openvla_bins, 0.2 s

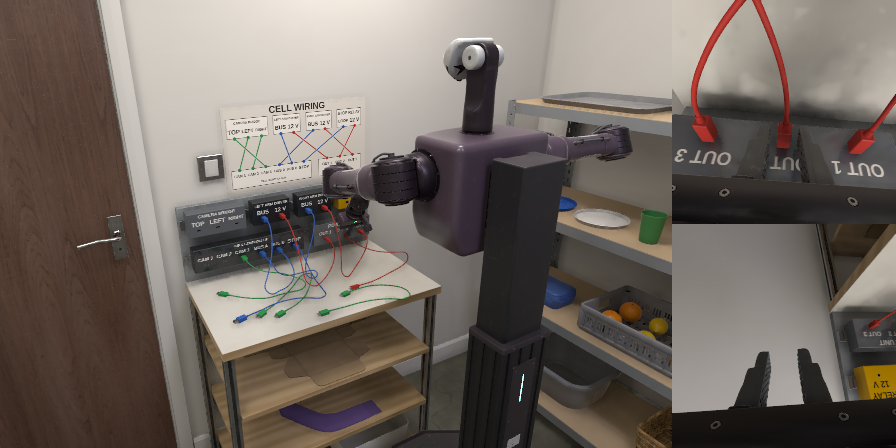R 448 -83 1790, -49 40 78, -76 25 -60, 26. L 36 38 1849, -25 61 75, -88 19 -44, 26. Base. Camera 792, -2 -93 -36

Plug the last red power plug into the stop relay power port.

115 136 121 126 113 122 59 134 124 115 128 128 128 60 128 128 128
